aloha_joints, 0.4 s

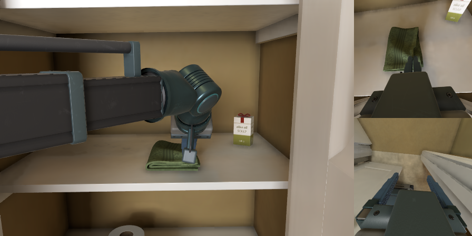R joints 0 153 189 0 -90 0, 793 -169 784, 0 0 -100, 0 -100 0, 80. L joints 47 100 100 -39 -58 55, 456 786 864, -3 75 -66, 100 2 -3, 2. Torso joints 534. Camera 432 131 1065, 0 98 -18, 100 0 -1
[0.815, 0.100, 0.100, -0.678, -1.020, 0.960, 0.03, 0.000, 0.153, 0.189, 0.000, -1.572, 0.000, 1.00, 0.534]

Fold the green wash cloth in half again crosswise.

[0.780, 0.097, 0.097, -0.934, -1.017, 0.952, 0.00, 0.000, 0.153, 0.189, 0.000, -1.572, 0.000, 1.00, 0.534]
